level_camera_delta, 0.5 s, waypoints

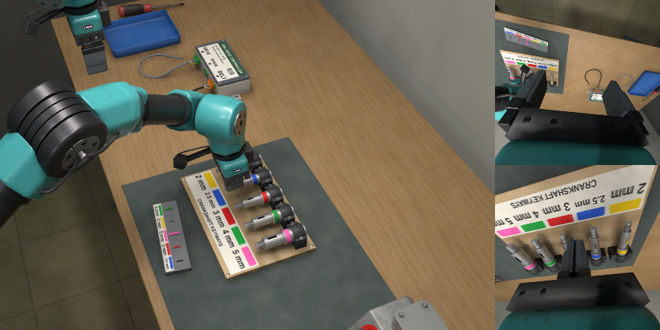R -38 1020 938, 9 100 3, -35 0 94, 2. L -313 753 1043, 0 100 0, -38 0 93, 94. Camera 1091, -1 72 70, 100 1 0

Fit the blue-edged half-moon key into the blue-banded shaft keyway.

R529506545500496499498
